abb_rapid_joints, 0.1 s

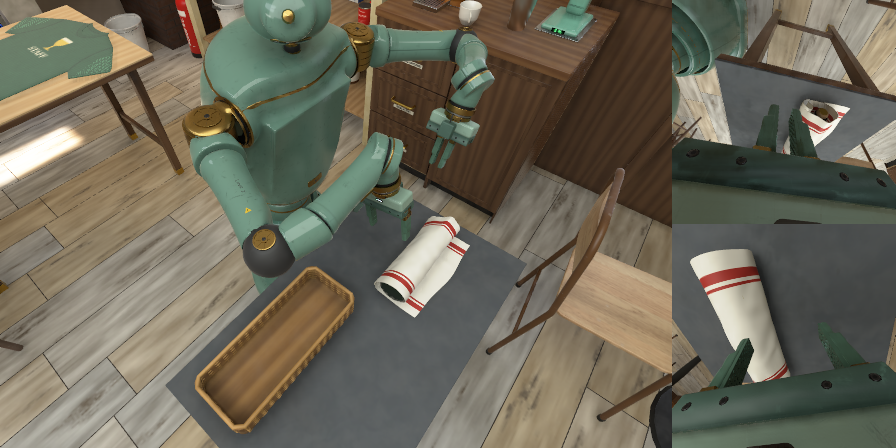R joints 97 26 -81 117 117 -120 39, 465 -66 904, 21 1 -98, -98 -1 -21, 82. L joints 95 54 -71 121 131 -102 8, 450 166 941, 0 -34 -94, 100 1 0, 15. Torso joints 220. Base. Camera 711 -543 1605, -40 46 -80, 76 65 -1
T_ROB_R: MoveAbsJ [97.3,26.3,-81.2,117.3,116.7,-120.1,39.1], vmax, fine, tool0;
T_ROB_R: g_MoveTo 82.3;
T_ROB_L: MoveAbsJ [94.8,54.4,-71.4,120.6,131.1,-101.8,8.1], vmax, fine, tool0;
T_ROB_L: g_MoveTo 14.6;
Set_torso [219.6];
Set_base [0.0,0.0,0.0];

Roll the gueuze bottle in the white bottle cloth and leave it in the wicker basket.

T_ROB_R: MoveAbsJ [97.4,26.5,-81.7,118.7,116.5,-119.9,40.3], vmax, fine, tool0;
T_ROB_L: MoveAbsJ [94.8,54.4,-71.5,120.7,131.0,-101.8,8.2], vmax, fine, tool0;
Set_base [0.2,-0.2,0.0];
